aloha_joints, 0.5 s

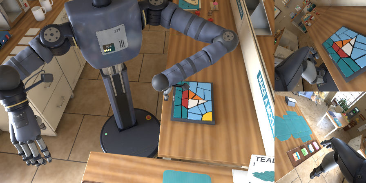R joints 59 68 -27 120 -109 97 -142, 481 -337 405, 0 0 -100, 100 0 0, 96, tips 15 -12 123, 21 106 124, 4 106 125, -13 107 122, -28 104 102. L joints 79 38 -108 124 97 -98 -128, 277 191 133, 0 1 -100, 80 -60 0, 27, tips 16 -17 106, 16 -76 107, 6 -43 74, -10 -40 66, -21 -39 60. Torso joints 834. Base. Camera 882 -132 978, -62 17 -76, 36 93 -9
[1.370, 0.664, -1.881, 2.170, 1.693, -1.718, -2.235, 0.29, 0.016, -0.017, 0.106, 0.016, -0.076, 0.107, 0.006, -0.043, 0.074, -0.010, -0.040, 0.066, -0.021, -0.039, 0.060, 1.033, 1.185, -0.476, 2.095, -1.910, 1.697, -2.475, 1.00, 0.015, -0.012, 0.123, 0.021, 0.106, 0.124, 0.004, 0.106, 0.125, -0.013, 0.107, 0.122, -0.028, 0.104, 0.102, 0.834, 0.000, 0.000, 0.000]

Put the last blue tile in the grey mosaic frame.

[1.363, 0.654, -1.877, 2.174, 1.697, -1.712, -2.222, 0.29, 0.016, -0.017, 0.107, 0.016, -0.076, 0.108, 0.006, -0.043, 0.074, -0.010, -0.040, 0.065, -0.021, -0.039, 0.060, 1.032, 1.185, -0.475, 2.095, -1.910, 1.696, -2.476, 1.00, 0.015, -0.012, 0.123, 0.021, 0.106, 0.124, 0.004, 0.106, 0.125, -0.013, 0.107, 0.122, -0.028, 0.104, 0.102, 0.834, 0.000, 0.000, 0.000]
